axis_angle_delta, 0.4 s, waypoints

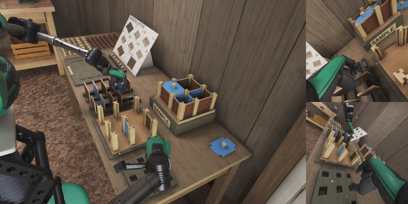R 442 -254 112, 18 30 -94, 46 82 35, 19, tips 15 23 125, 15 71 125, 6 43 74, -10 41 66, -21 39 59. L 497 189 96, 0 0 -100, -100 1 0, 18, tips 15 -30 125, 24 -63 125, 6 -64 125, -10 -40 66, -21 -39 60. Base. Camera 190 -638 703, 42 67 -61, 87 -48 6

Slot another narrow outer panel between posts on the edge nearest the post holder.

right position: 0.0 0.0 0.0; gripper: 1.9; thumb: 0.0 0.0 0.0; index: 0.0 0.0 0.0; middle: 0.0 0.0 0.0; little: 0.0 0.0 -0.1
left position: 0.0 0.1 -2.0; rotation: 0.06 -0.13 0.99 0.5; gripper: 1.8; thumb: 0.0 0.0 0.0; index: 0.0 0.1 0.0; middle: 0.0 0.0 0.0; ring: 0.0 0.0 0.0; little: 0.0 0.0 -0.1
base: 0.0 0.0 0.0
